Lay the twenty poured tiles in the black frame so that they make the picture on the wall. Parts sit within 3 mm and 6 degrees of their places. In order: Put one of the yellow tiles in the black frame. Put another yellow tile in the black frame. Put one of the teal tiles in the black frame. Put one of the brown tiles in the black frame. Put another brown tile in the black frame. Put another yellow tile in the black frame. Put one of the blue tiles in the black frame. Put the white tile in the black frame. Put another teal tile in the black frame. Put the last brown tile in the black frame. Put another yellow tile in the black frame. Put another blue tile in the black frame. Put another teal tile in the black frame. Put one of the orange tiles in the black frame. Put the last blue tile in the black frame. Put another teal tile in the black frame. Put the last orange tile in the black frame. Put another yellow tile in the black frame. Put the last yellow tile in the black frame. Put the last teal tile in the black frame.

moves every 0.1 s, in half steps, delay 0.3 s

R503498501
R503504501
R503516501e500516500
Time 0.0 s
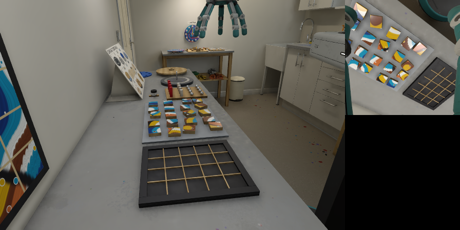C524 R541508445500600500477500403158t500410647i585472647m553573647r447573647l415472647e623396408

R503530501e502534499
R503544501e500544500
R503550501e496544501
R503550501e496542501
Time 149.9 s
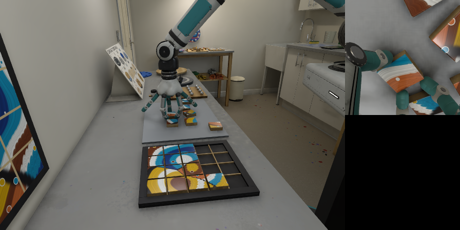C524 R494584443500600499514499401047t500467647i613464629m518526647r482525647l389464631e569455422

R502478499t500504499i496501504m500499499l501501501
R505462491501506502500i495501505
R517464457501526504500r500498500l500499500
R532476414502546506500i499500501l500500499
R540486385501560508500
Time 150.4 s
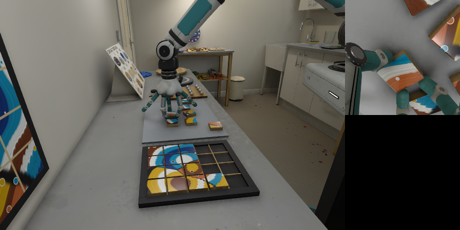C524 R494581442500600500514500401047t500467646i611464631m518525646r482525646l391465633e571452421

R543492375499566509500
R543494375497568510500l502501502
R542496378496568510500
R541496382493564509500
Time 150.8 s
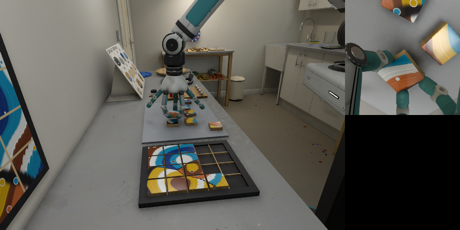C524 R501577420494600502473500404047t500468646i609464633m518525646r482525647l392465633e578443410

R539496387493562509500
R539496392493560509500
R536496397493558509500
R535498400493556509500
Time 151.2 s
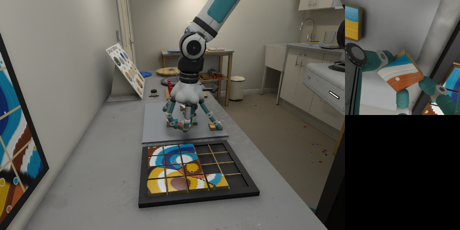C524 R508576397489599503436495423047t500468646i609464633m518525646r482525647l394466635e584437398

R535498400490554508500
R534500402490552508500
R531500416490546508500
R526502431492538507500
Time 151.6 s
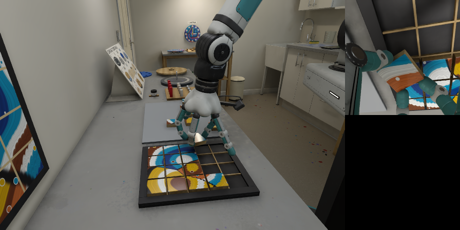C524 R516576372483598505409486461047t500468646i609464633m518525646r482525647l394466635e589435388

R518504458493526505500
R508508482
R503508497
hold
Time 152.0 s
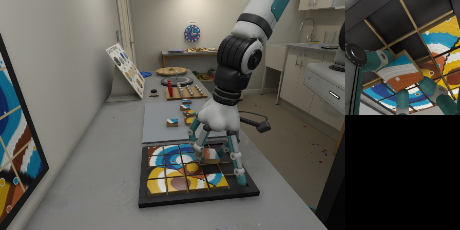C524 R521577358479598505403480487047t500468646i609464633m518525646r482525647l394466635e592435381

hold
hold
hold
R501506502501502502500
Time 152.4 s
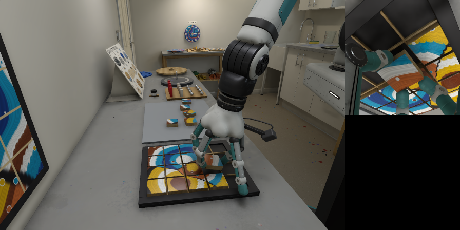C524 R521578356479598505403479489046t500468646i609464633m518525646r482525647l394466635e591436380

R501514502503502501500
R501516502
R503512501
R503506501
R503502501
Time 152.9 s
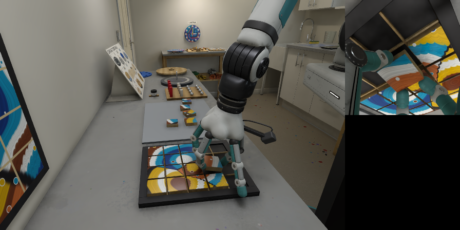C524 R521580356479598506403479490047t500468646i609464633m518525646r482525647l394466635e589437379

R504500499
R506500498
R506498500
hold
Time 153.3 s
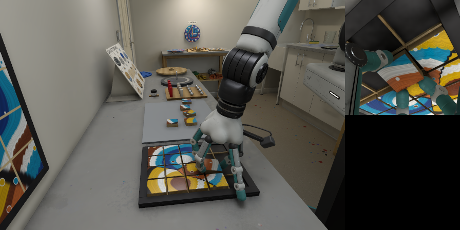C524 R521582356479598506403479490047t500468646i609464633m518525646r482525647l394466635e588438379

hold
R503498501
Rm501498500
Rt500501500m500499500r500499500
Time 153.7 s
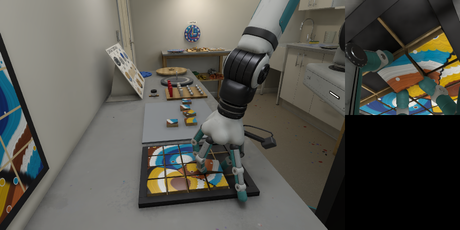C524 R522582356479597506403479490047t500468646i609464633m518525646r482525647l394466635e589438379

Rt500499500m500501500r500501500
Rm500501500r499501500
Rt500499500m501501500
Rt500498500r499501500
Rt500497500m502502500r498502500
Rt500498500
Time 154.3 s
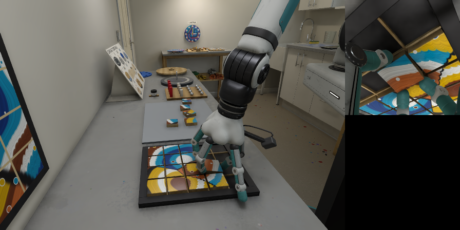C524 R522582356479598506403479490049t500467647i609464633m518527647r482526647l394466635e589438379

Ri501500499m502502500r498503500l498499499
Ri502499498l496498496
R503494501i503499497r499501500l495498495
R501480504
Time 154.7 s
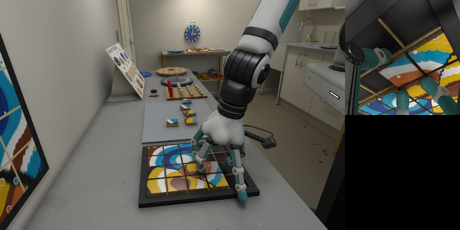C524 R522582356479598506403479490054t500464647i609464633m520528647r480528647l394466635e589438379

R501466514498504501500i504499496m501500500l496499497
R499464552496518500500
R495472590492532497500
R491482618490542496500i503499498l496499496
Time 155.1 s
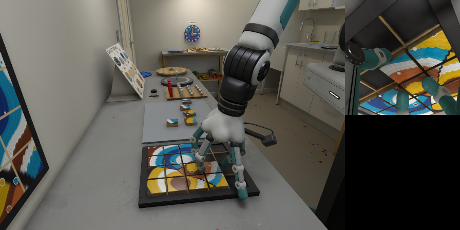C524 R522579357478597506403479491056t500464647i609464633m521529647r479529647l393465634e591436380

R491486628490546496500
R493490632490548497500i504499497
R493492632492550497500
R493492632491550495500i501500499
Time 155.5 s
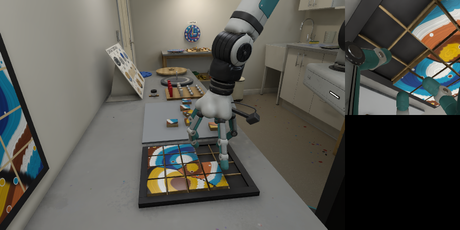C524 R520574383483598504405483524056t500464647i611464631m521529647r479529647l388464630e593432392

R493492632491548495500
R493494632494548496500i501500499
R493496632496548495500i503499497
R493496632496548495500
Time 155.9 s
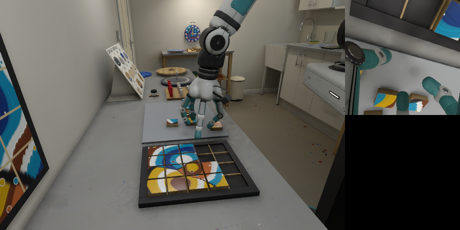C524 R518573408487599502417488554056t500464647i611464631m521529647r479529647l387464629e592432404

R493496632496548495500
R493498632496550495500i502499498
R493498632496550495500
R493498632496548495500
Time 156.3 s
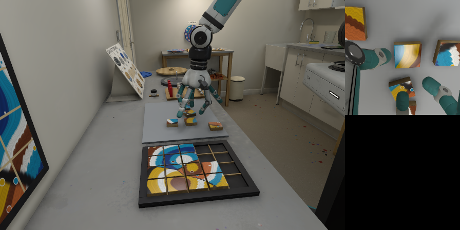C524 R516572436492600502441494580056t500464647i612464630m521529647r479529647l387464629e589435416

R492500630498548494500i500500499
R491504624500546494500
R493506613500542494500
R496512588499532496500i503499497
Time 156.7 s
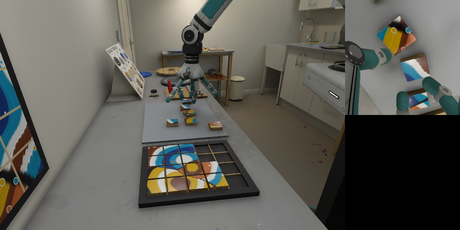C524 R515573464496600500473499596056t500464647i613463629m521529647r479529647l387464629e585442429

R498518559499522498500i504499496
R499520529502512499500i504499496
R499516509
Ri504499496
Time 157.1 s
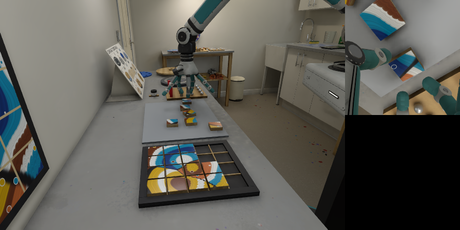C524 R513576484500600499499501600056t500464647i610464631m521529647r479529647l387464629e581450439

Ri504499496
hold
R502500499
hold
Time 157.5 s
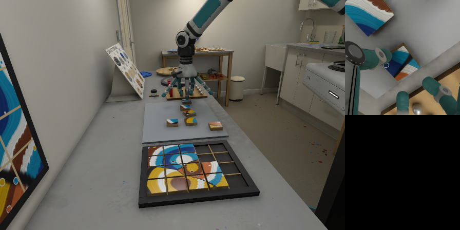C524 R513578484500600500500500600056t500464647i611464631m521529647r479529647l387464629e580452440

hold
R504508499
R503518497
R503524497
R502520499
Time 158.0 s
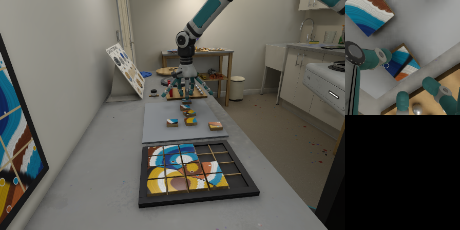C524 R513578484500600500499500600056t500464647i611464631m521529647r479529647l387464629e580452440

R502514499
R502510499
hold
hold
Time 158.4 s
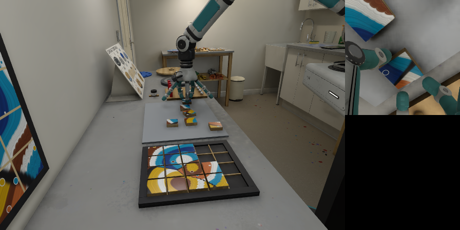C524 R513583484500600500499500600056t500464647i611464631m521529647r479529647l387464629e578454441

hold
hold
Rt500502500i502499498m499498500r501498500
Rt500505500m497496500r503495500
hold
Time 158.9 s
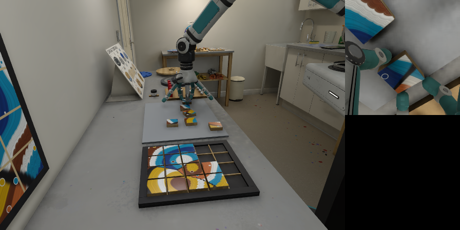C524 R513584484500600500499500600055t500465647i611464631m521529647r479529647l387464629e578455441

Rt500505500m497496500r504495500
Rt500500499m496495500r501499500
Rt500503499i501500499m498498499r502497499l502500502
R502496499i499500500m499499499l504501504
R502480499i499500501m501500499r500498499l505502505
R501464493500494500500t500503499i499500501m501499499l504501503
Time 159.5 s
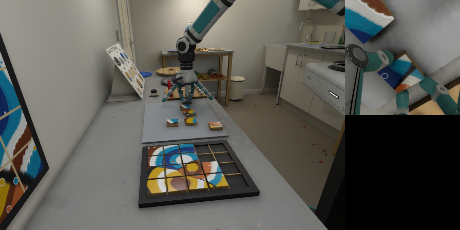C524 R513584484500600500499500600047t500468647i611464631m517525647r482525647l388463629e578455441

R505464459498466501500
R507476422496436501500
R508486396494418502500
R509492387493410503500
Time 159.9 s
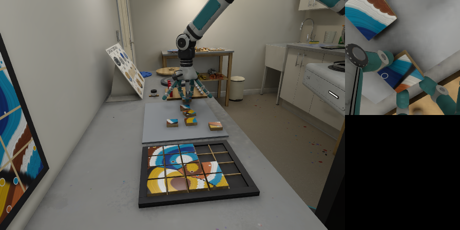C524 R513579481500600500489500599047t500468647i609465633m518526647r482525647l394465635e580451438

R510494384493406505500
R512496383494404507500
R509496382495404509500
R509496382495406509500
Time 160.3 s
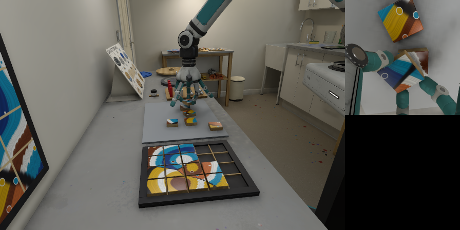C524 R515577457499600495432503573047t500468647i609465633m518526646r482525647l396466637e582444428

R510496384495406509500
R510496384493406509500
R510496384494406511500
R510498386494406513500
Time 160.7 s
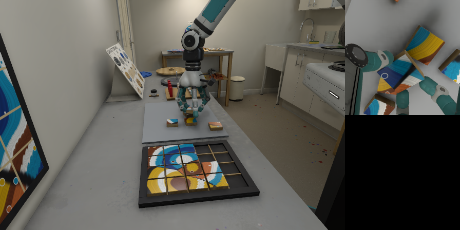C524 R516576432498600491401499512047t500468647i609465633m518526646r482525647l396466637e584439418

R510496386495406515500
R510496384495406515500
R510498384496406517500
R509498387496406517500
